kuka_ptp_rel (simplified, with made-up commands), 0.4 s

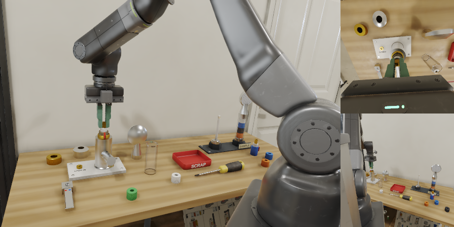R joints -3 46 74 -1 58 37, 641 -45 160, 1 0 -100, -55 -83 -1, 11. Torso joints 502. Base. Camera 91 495 415, 48 -84 -26, -85 -51 8

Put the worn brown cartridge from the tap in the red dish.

PTP_REL {A1 0.02, A2 -2.78, A3 -1.28, A4 0.02, A5 4.04, A6 -0.06}
GRIP(0.0)
